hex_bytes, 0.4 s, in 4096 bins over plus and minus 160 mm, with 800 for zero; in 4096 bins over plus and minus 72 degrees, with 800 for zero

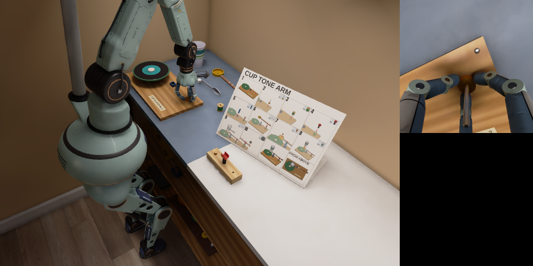R -34 861 1158, 4 100 2, -38 3 -92, 26, tips 0 -21 147, 20 10 146, -18 10 145. Base. Camera 1716, 2 69 73, 100 -3 0

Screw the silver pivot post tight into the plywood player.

8008008008027FE7C7C528007DF8018008008007F880880D800800800
